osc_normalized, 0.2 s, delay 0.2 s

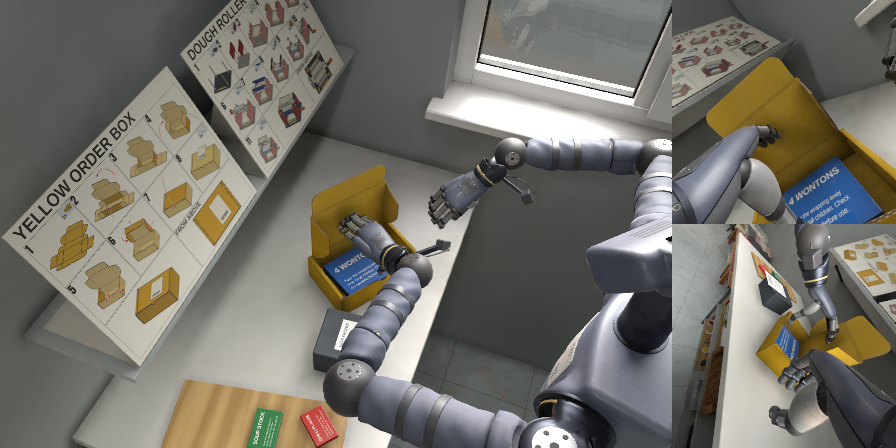R 507 -305 99, 27 1 -96, 34 94 11, 32, tips 15 23 124, 21 70 125, 4 70 126, -13 71 122, -27 73 109. L 615 -108 116, 45 -17 -88, -82 31 -48, 96, tips 16 20 118, 21 -114 119, 4 -114 121, -13 -115 117, -28 -110 99. Base. Camera 117 689 1286, 38 -53 -76, -81 -59 0

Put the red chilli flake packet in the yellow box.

[0.000, 0.000, 0.000, 0.000, 0.000, 0.000, 0.32, 0.000, 0.000, 0.000, 0.000, 0.000, 0.000, 0.000, 0.000, 0.000, 0.000, 0.000, 0.000, 0.000, 0.000, 0.000, -0.106, 0.225, 0.021, 0.071, 0.200, 0.002, -1.00, 0.000, -0.030, 0.018, 0.000, 0.027, 0.021, 0.000, 0.025, 0.019, 0.000, 0.033, 0.024, 0.000, 0.057, 0.041, 0.000, 0.000, 0.000]
